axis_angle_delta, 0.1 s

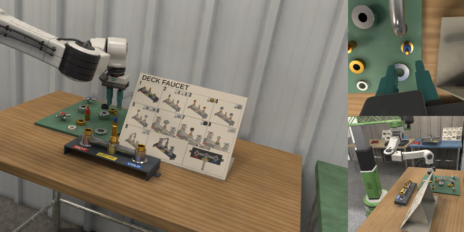R 660 -391 130, 10 -1 -99, -12 -99 -1, 30. Base. Camera -639 -658 606, 94 2 -35, 7 -99 14

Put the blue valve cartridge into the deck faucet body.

position: 0.9 -0.4 -1.3; rotation: -0.70 -0.67 -0.24 0.5
base: 0.0 0.0 0.0
